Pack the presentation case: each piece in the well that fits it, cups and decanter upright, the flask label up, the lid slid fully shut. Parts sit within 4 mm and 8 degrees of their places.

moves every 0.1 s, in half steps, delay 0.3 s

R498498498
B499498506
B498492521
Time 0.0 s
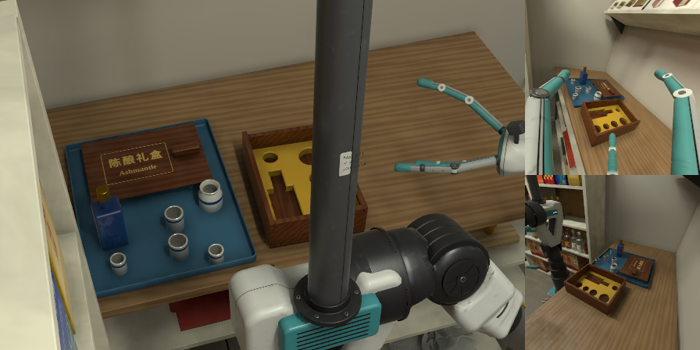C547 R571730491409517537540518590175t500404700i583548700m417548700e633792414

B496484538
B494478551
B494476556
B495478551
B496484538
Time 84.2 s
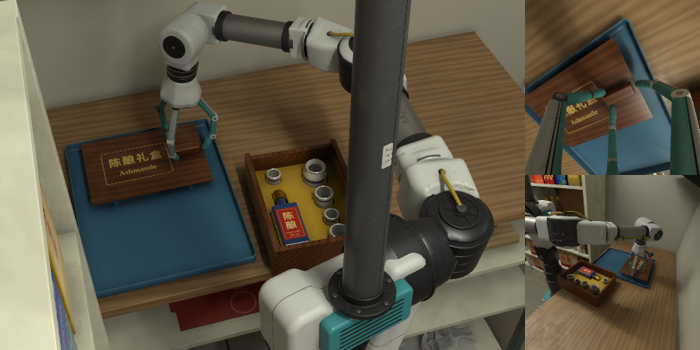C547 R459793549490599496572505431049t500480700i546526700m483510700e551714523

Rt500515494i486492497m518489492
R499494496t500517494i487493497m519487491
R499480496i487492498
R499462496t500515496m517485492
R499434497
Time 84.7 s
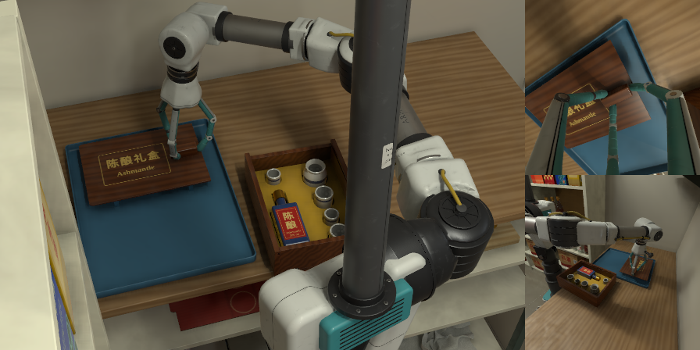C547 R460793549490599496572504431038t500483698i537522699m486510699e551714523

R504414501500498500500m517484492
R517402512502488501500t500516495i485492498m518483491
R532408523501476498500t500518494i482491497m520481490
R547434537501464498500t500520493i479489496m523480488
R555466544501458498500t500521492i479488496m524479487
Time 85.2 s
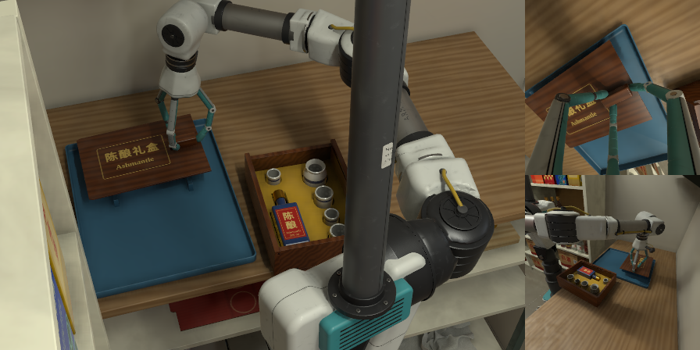C547 R460782549491599497573505431038t500483699i537521699m486509699e552707522

R559488549502456501500i480487496
R559496549502456501500m524479487
R559496549503454499500
R557496549501454498500
R557496549501454498500m524478487
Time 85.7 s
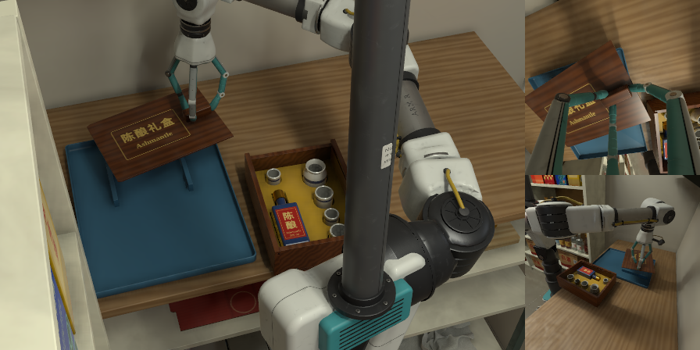C547 R471772559492600495589505455037t500484699i536521699m486509699e558705523

R560496548500456500500
R560496548502456501500
R560496548502456501500t499521492i480488496m524477487
R558496547500454500500
R559496549500454500500
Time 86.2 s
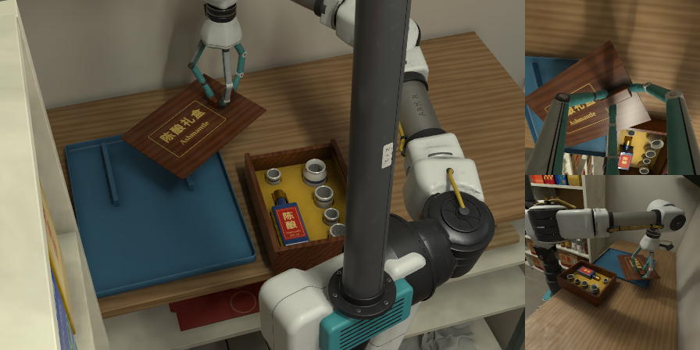C547 R485772570495600494599504488037t500483699i536521699m486508699e563706524

R557496549500454500500t499521492i482489496
R560496548500454500500
R558498547498454499500
R558498547498456499500
R555498544500458500500t499522493i484489497
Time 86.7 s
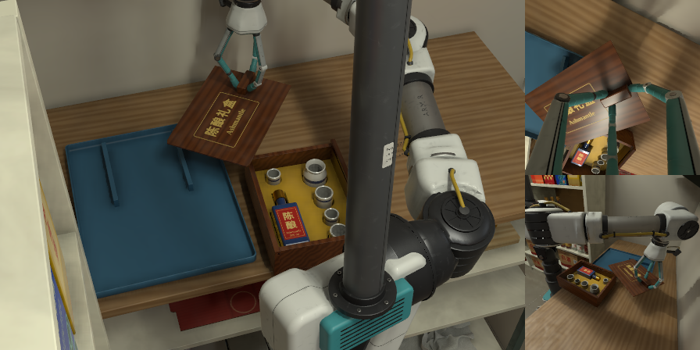C547 R498772582497600493597504523037t500483699i536521699m485508699e564707524

R551496538500462500500
R538502525500472500500t499521493m524477487
R523510514500482500500t499522492i485489497m524477486
R511512506501490498500
R506506500t499522492i485490497m524477486
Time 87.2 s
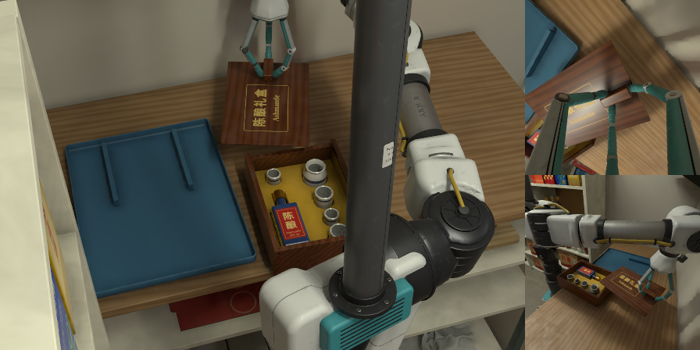C547 R511772592500600491585505553037t500483699i536521699m485508699e561708524

Rt499521492
Rt499521492i486491497
Rt499521492m524476486
Rt499521493i486491498
Rt499521493i487491498
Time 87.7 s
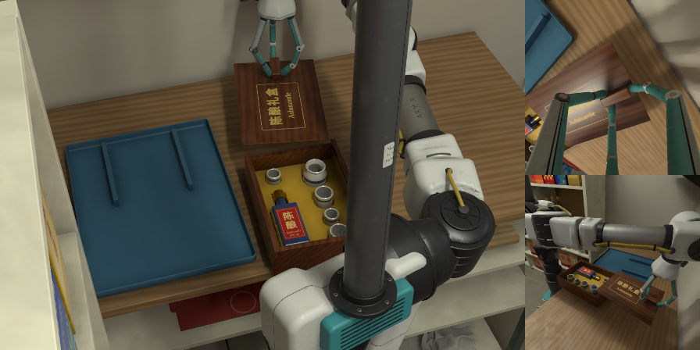C547 R513774594501600491581504558037t500483699i536520699m485507699e560709524

Rt499521493m523477487
Rt499521493
R501496492t499521493i488491498m524476486
R501496490t499521493
Rt499521493m523476486
Rt499521493
Rt499521493
Rt499521493
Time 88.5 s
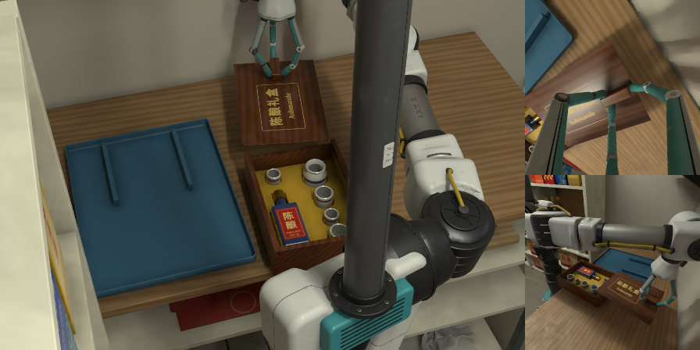C547 R513774594501600491581504558037t500482699i536520699m485507699e561709524

Rt499521492
R500504494497500501500t499521492
R499518496t499521493
R499528497497498503500t499521493
R501528498t499521493
R501522496t499521493
R500518494499500502500t499521493
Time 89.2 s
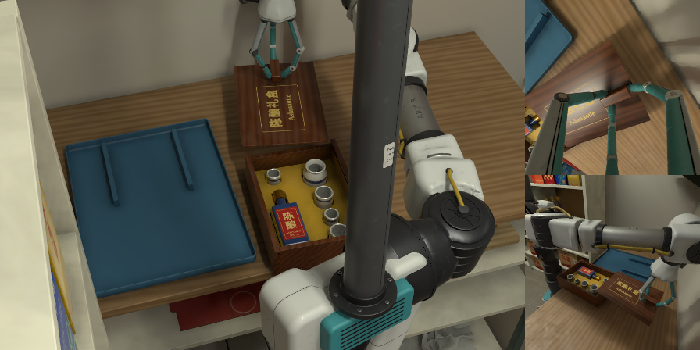C547 R513777594500600490581506558037t500482699i536520699m485507699e560711524

R501516492t499521493
R503514492t499522493
R506508494t499522493
R509500497t499522493m522477487
R513498498t499522492i488491498
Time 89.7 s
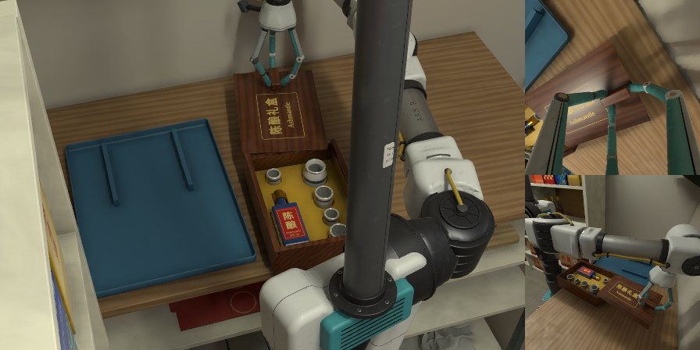C547 R513782594499599490581507558037t500482699i536520699m486507699e561714525

R515496499t499522492
R514496496500498500500t499522493m523477487
Rt499522493
Rt499522492
Rt499522492i489490498
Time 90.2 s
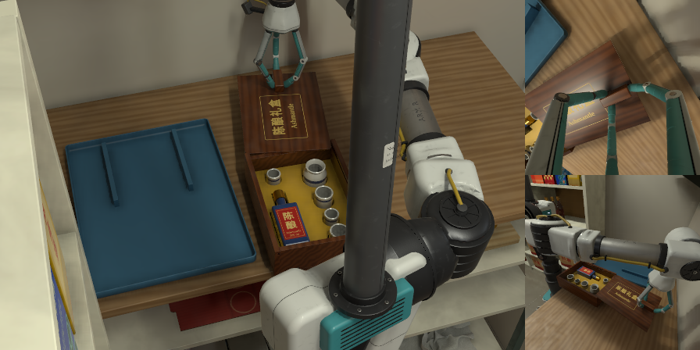C547 R516783595499599489581507558038t500482699i536520699m485507699e563714525

Rt499522492
Rt499522492
R498496493t499522492
R495496490501498496500t499522492
R494496487501496496500t499522492
R492496485502494494500t499522492
R492498485501494496500t499522492m522477487
R492498487501494498500t499522493
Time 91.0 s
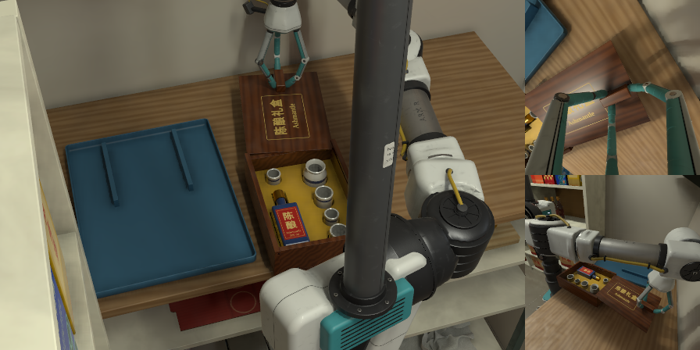C547 R516783594500599489580506559038t500482699i536520699m485507699e563714525

R490498486500494500500t499522493i489490498
R490498486500494500500t499522493
R491496484500494500500t499522493
R491496484500494500500t499522492
R490496486500494500500t499522492
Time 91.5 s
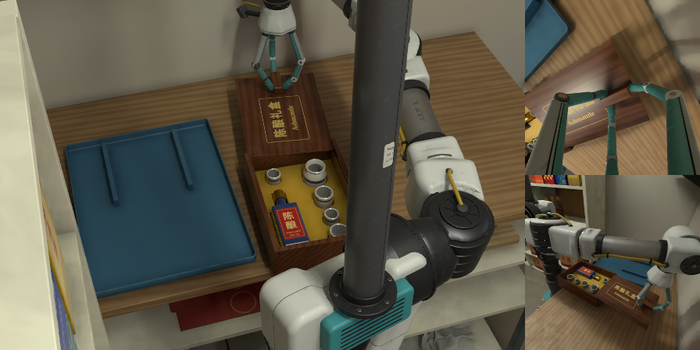C547 R513783592502599490578505563038t500482699i536520699m485507699e563713525

R490496486498494499500t499522492
R491496484t499522493
R493498483498496499500t499522493
R496496482499496502500t499522492
R496496482499496502500t499522492
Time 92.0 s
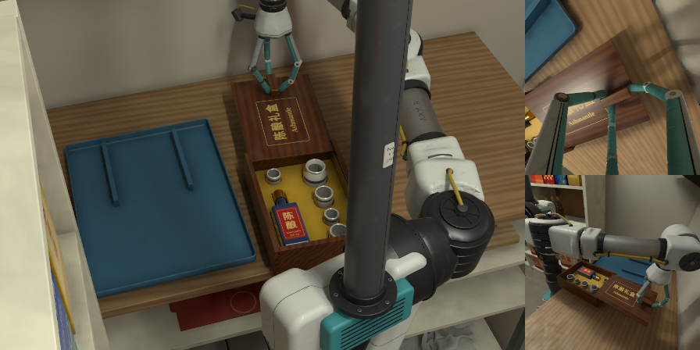C547 R511783590502599489575505566038t500482699i537520699m486507699e563713525

R496496482499496502500t499522492
R495496484498496499500t499522492
R497496489t499522492i488491498
Rt499522493
Rt499522493
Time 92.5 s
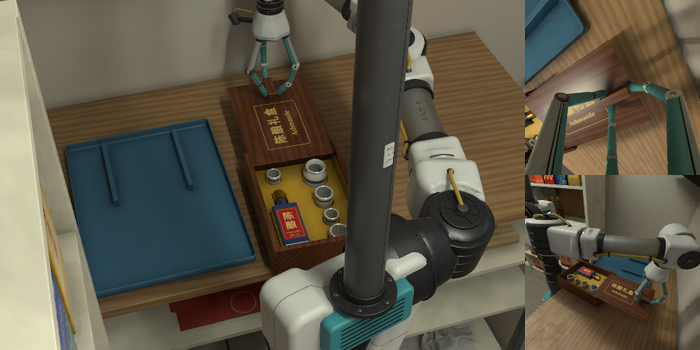C547 R510783587502599489573506568038t500482699i537519699m486507699e566713525

Rt499522492
Rt499522492
Rt499522492
Rt499522492
R499496496t499522492
R499496497t499522492
Rt499522492
Rt499522492
Rt499522492
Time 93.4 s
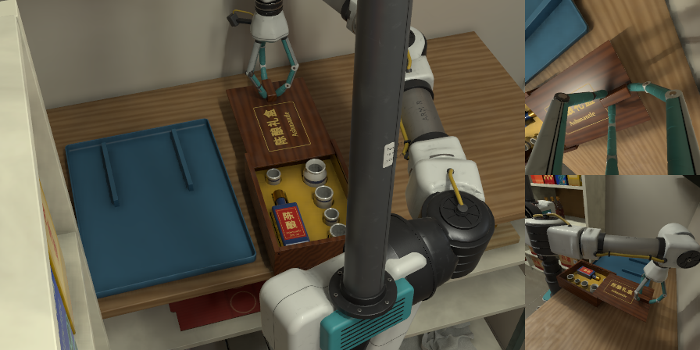C547 R510783587502599488572507569038t500482699i537519699m486507699e565713525

Rt499522492
Rt499522492
R502496488t499522492i488492498
R505496472t499522492
R510496453498500499500t499522493e548494501
R515496436t499522493e565494503
R519498420t499522493e576494500
R521496406t499522493e583494496
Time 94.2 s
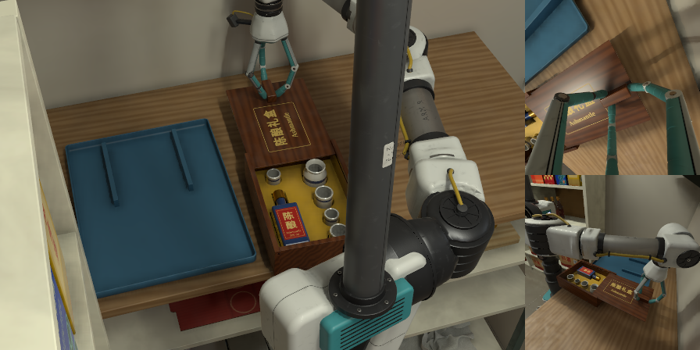C547 R510783584502599488572506569038t500482699i537519699m486507699e570712525

R524496396t499522493m521477488
R524496390496500501500t499522493
R524496392t499522493
R522496391t499521493i488491498
R522496391t499521493
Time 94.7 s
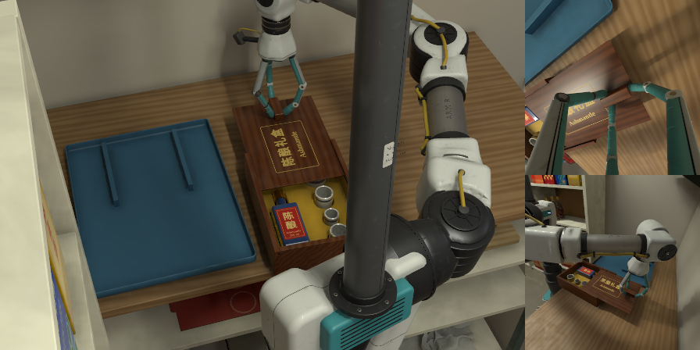C547 R515783566503599488572506569038t500482699i537520699m486507699e589710524

R521496393t499522492
R519496405t499522492
R515496425t499521493
R508496450t499521493
R503498473t499521493e512496496
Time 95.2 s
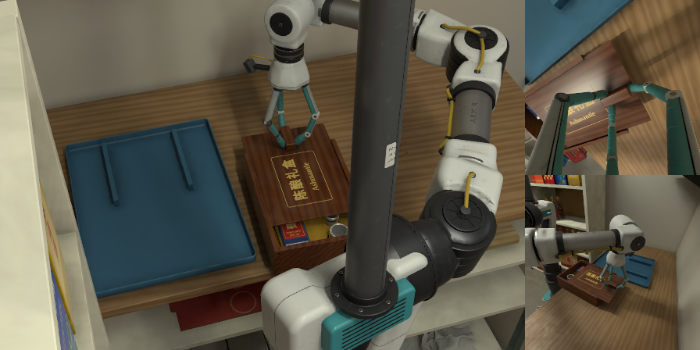C547 R520783542502599487572507569037t500483699i536520699m485507699e603711521

Rt499522492e503494499
R497496495t499522492
Rt499521492
Rt499522492
R499496496t499522492
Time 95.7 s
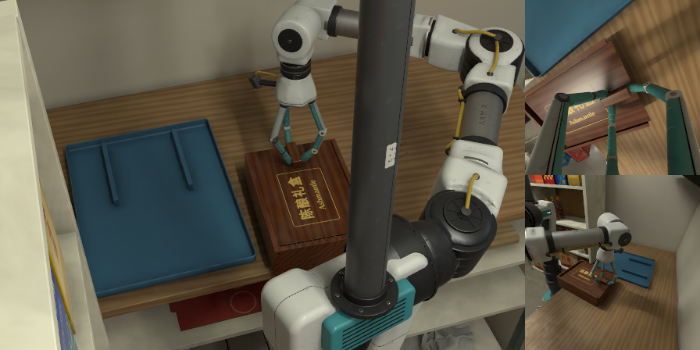C547 R522783534502599487572508569037t500483699i536520699m485507699e606710520

R499498491t499521493
R500498487t499521493
R501496485t499521493
R501496485t499522492i488490498
R501496485t499521492
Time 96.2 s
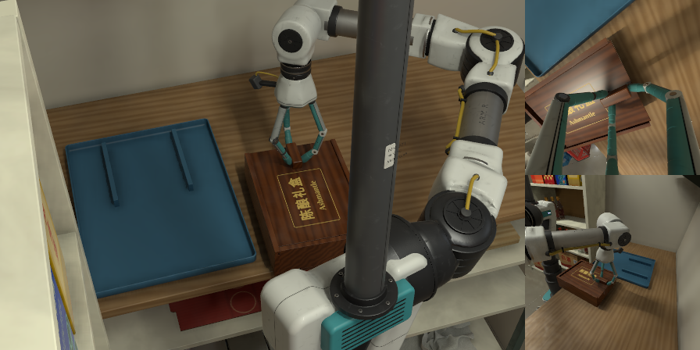C547 R522783533502599487572508568037t500483699i536520699m485507699e606710520

R501496485t499521493m522476487
R499496497t499521493
Rt499520493
Rt499520493
Rt499521493
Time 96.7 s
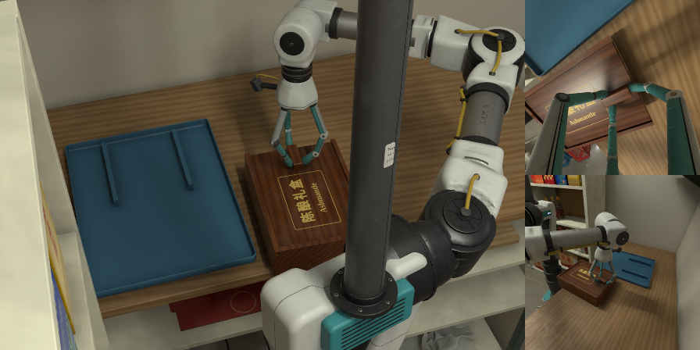C547 R522783532502599487573507568038t500483699i537521699m486508699e607710519

Rt499521493
Rt499521493
Rt500491500i513508500m492504500
Rt500490501m491505501
Rt500489501i513507500m491505501
R499500497t500488501i513507499m490507501
Rt500489500i509505500m491506500
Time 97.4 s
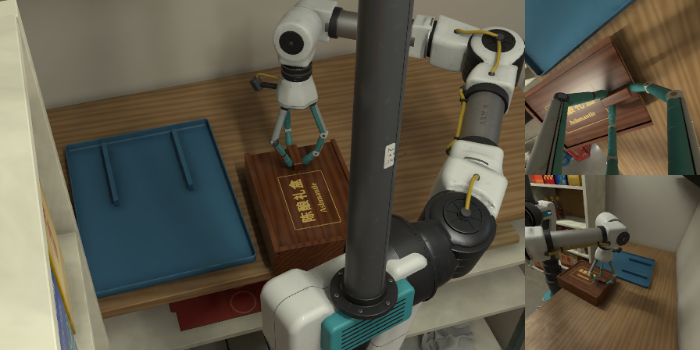C547 R522783532502599486572508569052t500477699i545526699m481510699e606710519

Rt500489500m491506500
Rt500489500i501501501m491506500
Rt500491500i499500501m491506500
hold
hold
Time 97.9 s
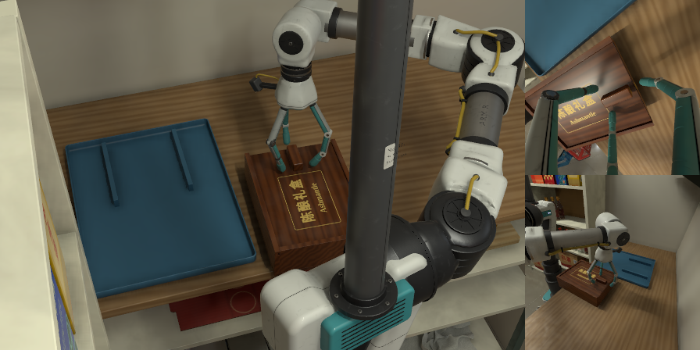C547 R522783532502599486572508569085t500458700i557533699m466520700e606710520

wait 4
R498498499
hold
hold
hold
R499482496
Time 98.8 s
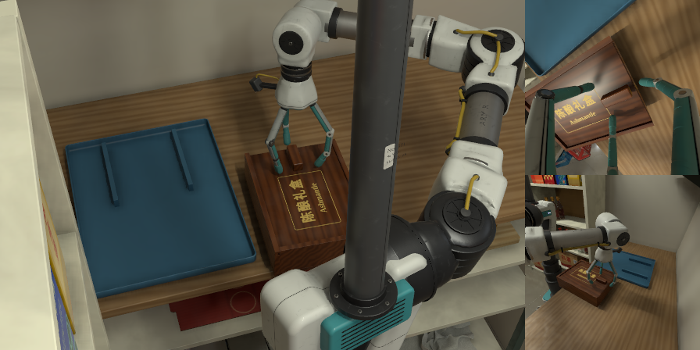C547 R522783532502599486572508569093t500453700i556532700m460524700e606710520

R501466498503500499500
R501440498504500501500
R501424498508500503500
R506420502519500506500
R509428503528500510500
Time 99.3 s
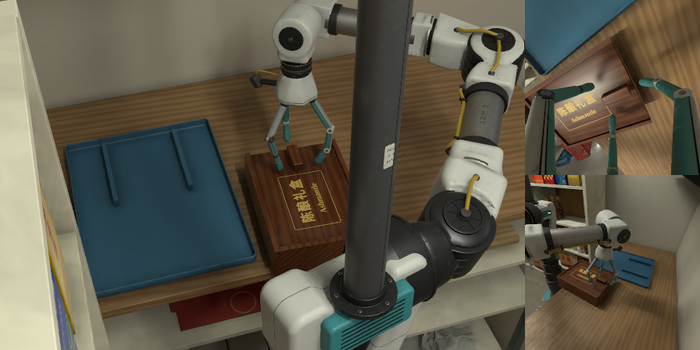C547 R522779532502599487572507569093t500453700i556532700m460524700e606709519

R513444506538502513500
R513460506539502515500
R512472508539502515500e556490470
R512478508539500515500
R512478508540500513500
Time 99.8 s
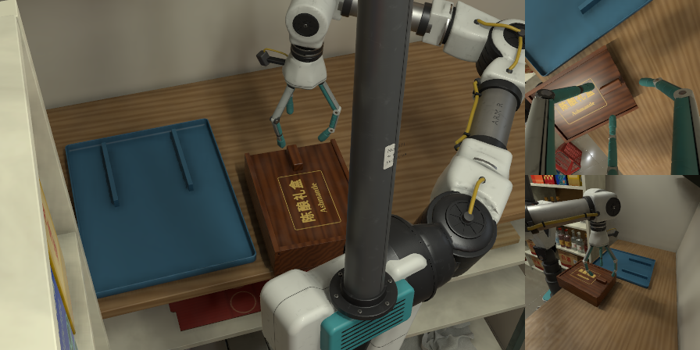C547 R524765535495599509573498569093t500453700i556532700m460524700e614704515

R512478508542500514500
R511478510542502514500
R511478510539502515500
R510478508539502515500
R510480508539500515500
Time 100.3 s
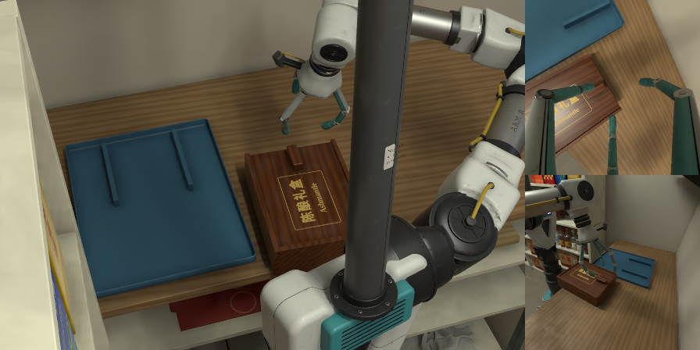C547 R526760540484591539574485566093t500453700i556532700m460524700e625703509

R508480507537500515500
R508484507534500511500
R507488504525500508500
R503490503517500506500
R502492501511500504500
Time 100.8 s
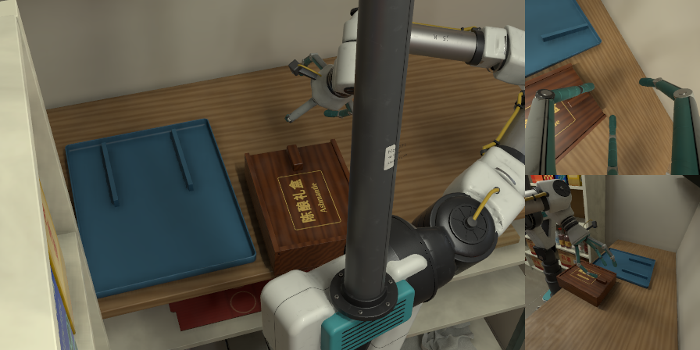C547 R528755544475574563577475559093t500453700i556532700m460524700e634707504

hold
hold
hold
hold
hold
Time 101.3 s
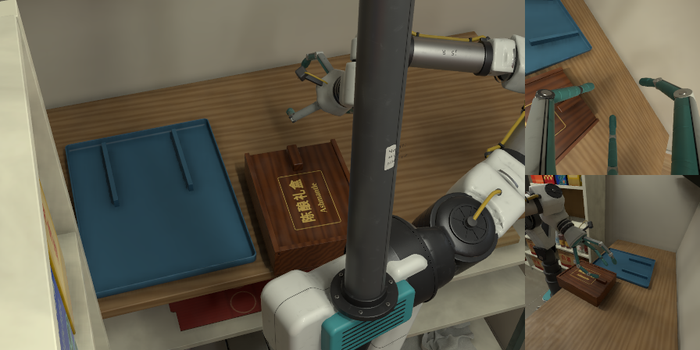C547 R528753545473567569577472557093t500453700i556532700m460524700e636708502

hold
hold
hold
hold
hold
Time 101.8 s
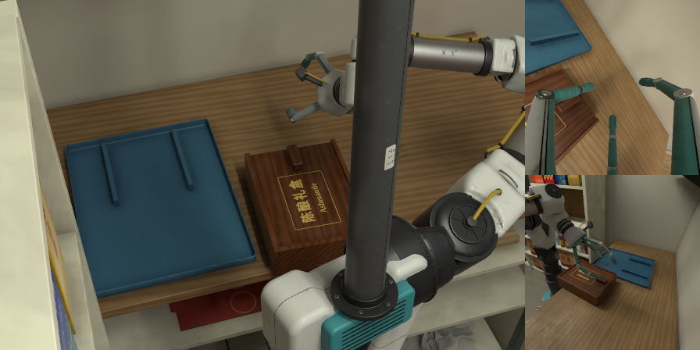C547 R528753545473567569577472557093t500453700i556532700m460524700e636708502

hold
hold
hold
hold
hold
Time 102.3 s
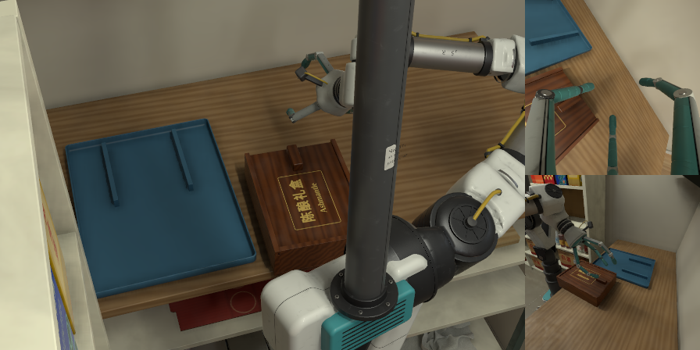C547 R528753545473567569577472557093t500453700i556532700m460524700e636708502

done
